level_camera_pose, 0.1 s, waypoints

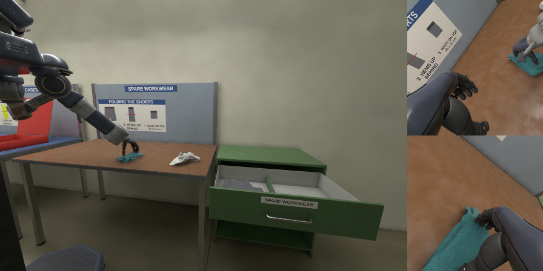R -574 355 1139, 0 100 0, 38 0 93, 89, tips 15 -5 124, 21 99 125, 4 99 126, -12 99 121, -28 97 106. L -856 107 1111, 0 100 0, -60 0 -80, 58, tips 15 -10 124, 21 -83 125, 4 -83 125, -13 -83 122, -28 -86 110. Base. Camera 1199, 0 18 98, 100 -1 0
R356589535500600500538500593089t500500500i500500500m500500500r500500500l500500500 L286527528500600500440500420058t500500500i500500500m500500500r500500500l500500500 B500500500

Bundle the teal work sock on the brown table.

R356593535500600500538500593089t500499500l500502499 L286527528499600500440500420058i500499500r501500500 B501500500
